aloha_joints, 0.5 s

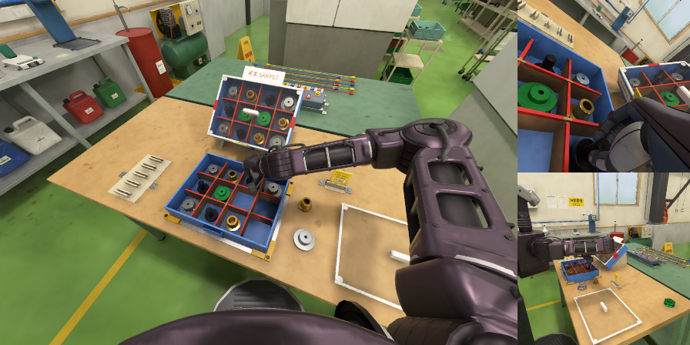R joints 90 31 -110 118 36 -52 74, 471 23 62, 9 6 -99, 81 58 11, 11, tips 12 28 104, 20 50 105, 4 54 105, -9 36 47, -18 35 43. Torso joints 633. Base. Head 0 52. Camera 127 -2 527, 62 0 -79, 0 -100 0
[1.571, 0.545, -1.926, 2.058, 0.634, -0.902, 1.296, 0.14, 0.012, 0.028, 0.104, 0.020, 0.050, 0.105, 0.004, 0.054, 0.105, -0.009, 0.036, 0.047, -0.018, 0.035, 0.043, 0.633, 0.000, 0.000, 0.000, 0.000, 0.907]

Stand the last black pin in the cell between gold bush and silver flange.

[1.521, 0.541, -1.930, 2.038, 0.580, -0.898, 1.305, 0.26, 0.012, 0.023, 0.105, 0.020, 0.055, 0.105, 0.004, 0.059, 0.105, -0.009, 0.036, 0.047, -0.018, 0.034, 0.044, 0.633, 0.000, 0.000, 0.000, 0.000, 0.905]
